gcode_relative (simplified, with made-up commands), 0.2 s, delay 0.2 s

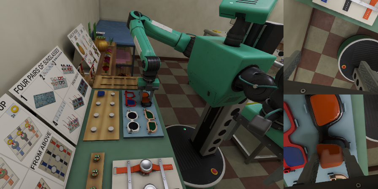R 433 -58 35, 0 0 -100, -98 20 0, 45. L 367 447 223, 0 0 -100, 0 -100 0, 110. Base. Camera 710 564 524, -31 -77 -57, -95 30 11

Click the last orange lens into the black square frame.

T1 G91 G1 X0.0 Y0.0 Z0.0 A0.0 B0.0 C0.0 S36.9
